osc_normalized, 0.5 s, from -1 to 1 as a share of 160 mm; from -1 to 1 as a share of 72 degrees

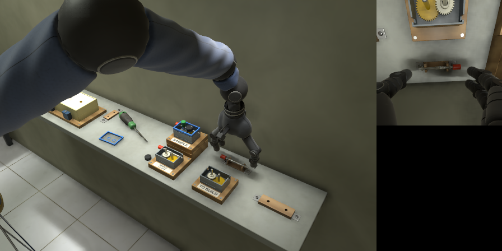R 707 -664 57, 14 0 -99, 12 99 2, 116, tips 0 -70 177, 15 68 178, -15 69 178. Base. Camera 0 -1021 758, 63 49 -60, 59 -81 -4

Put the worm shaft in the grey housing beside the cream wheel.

[0.003, 0.002, -0.129, 0.002, 0.001, 0.001, -0.44, 0.000, 0.037, 0.000, 0.000, -0.021, 0.000, 0.000, -0.027, 0.000, 0.000, 0.000, 0.000]
